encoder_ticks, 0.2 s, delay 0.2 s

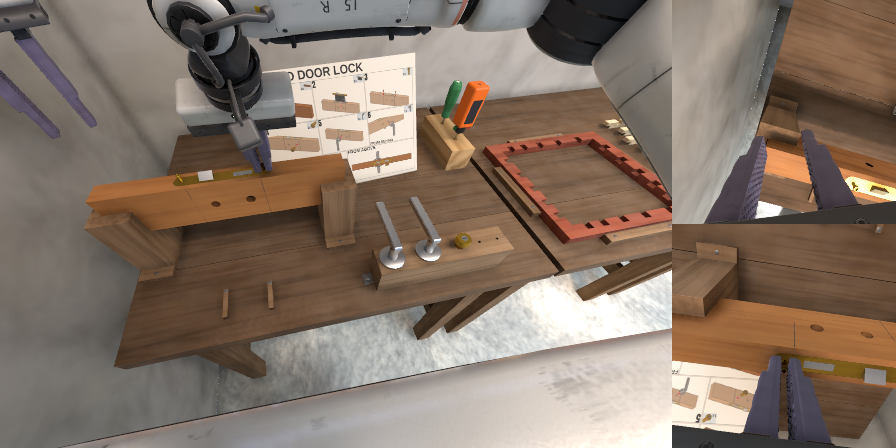R joints 110 4 -98 85 -91 80 -100, 514 57 226, 37 3 -93, -4 100 2, 8. L joints 123 34 -122 56 119 -95 43, 571 337 298, 0 0 -100, 46 -89 0, 38. Torso joints 358. Base. Head -10 53. Camera 143 -12 518, 59 -10 -80, -17 -99 0
3295,2090,933,3014,1013,2958,907,8,3449,2436,656,2687,3402,964,2539,38,358,0,0,2048,1938,2653

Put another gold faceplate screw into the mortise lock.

3295,2089,932,3013,1014,2960,906,24,3449,2436,656,2687,3402,964,2539,38,358,0,0,2048,1939,2652
